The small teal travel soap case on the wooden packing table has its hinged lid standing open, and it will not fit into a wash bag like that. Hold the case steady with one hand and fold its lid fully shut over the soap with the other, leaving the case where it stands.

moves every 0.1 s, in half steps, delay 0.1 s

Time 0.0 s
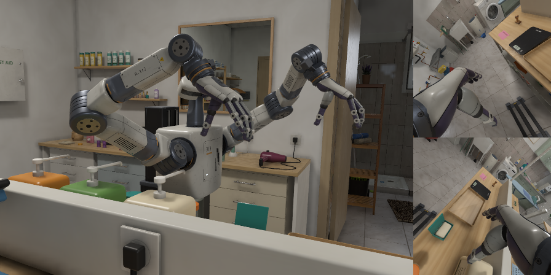C507 R511522449500600500590500456096t515488623i521606624m504606625r487607622l472604602e419513476 L598519501500600500410500544096t515512623i521394624m504394625r487393622l472396602e571509586

hold
R500494500 L500494500
R500480500e500480500 L500480500e498482500
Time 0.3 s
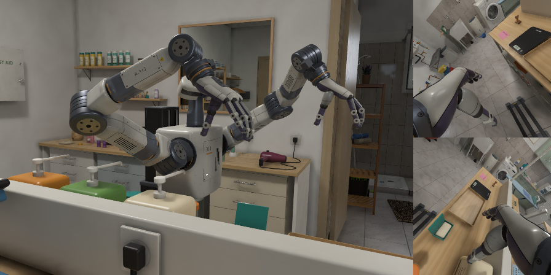C507 R511522449500600500590500456096t515488623i521606624m504606625r487607622l472604602e419513476 L598518501500600500410500544096t515512623i521394624m504394625r487393622l472396602e570509586

R500464500e500464500 L500464500e500464500
R500452500e500452500 L500452500e498454500
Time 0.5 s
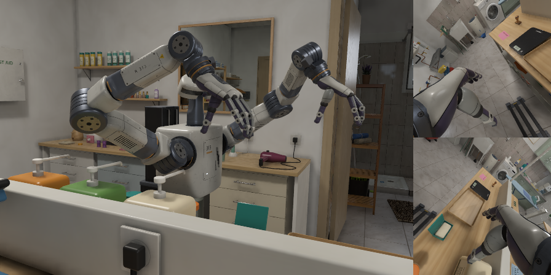C507 R511519449500600500590500456096t515488623i521606624m504606625r487607622l472604602e420512476 L598516501500600500410500544096t515512623i521394624m504394625r487393622l472396602e570507586

R500450502e502452500 L500450500e496454497
R500456500e500456500 L498456500e500456500
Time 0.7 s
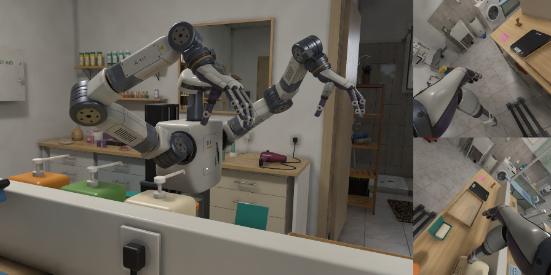C507 R511514449500600500590500456096t515488623i521606624m504606625r487607622l472604602e420507476 L598510501500600500410500544096t515512623i521394624m504394625r487393622l472396602e570502586

R500470500e496466497 L500470500e507462505
R500486500 Le508480503
